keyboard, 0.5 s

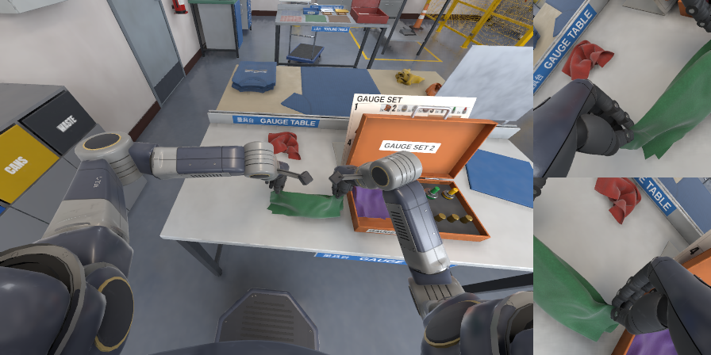R 227 506 330, -1 99 -11, -12 10 99, 0, tips 14 38 125, 19 53 126, 4 52 126, -12 47 122, -27 49 109. L 39 506 346, -1 99 -10, -39 -10 -91, 0, tips 15 -39 125, 22 -51 126, 4 -48 125, -12 -47 122, -28 -49 109. Base. Head 5 52. Camera 607, 0 79 61, 100 0 0

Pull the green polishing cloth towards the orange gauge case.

R> d2 f21 w22 k4 L> d3 f21 w22 k4
